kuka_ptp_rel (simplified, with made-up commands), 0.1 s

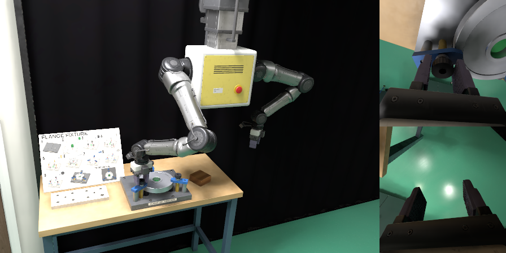R joints 14 82 -94 136 12 -55 43, 92 -354 176, 0 0 -100, 64 -76 0, 66. L joints -56 -10 37 123 26 -73 -27, -22 388 118, 0 0 -100, 20 -98 0, 38. Torso joints 620. Base. Camera -1324 753 945, 84 -39 -37, -40 -91 7

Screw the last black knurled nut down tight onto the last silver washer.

R: PTP_REL {A1 -0.07, A2 0.00, A3 -0.05, A4 0.01, A5 -0.10, A6 0.00, A7 0.07}
L: PTP_REL {A1 -0.14, A2 0.04, A3 -0.05, A4 -0.02, A5 0.05, A6 0.09, A7 -0.18}
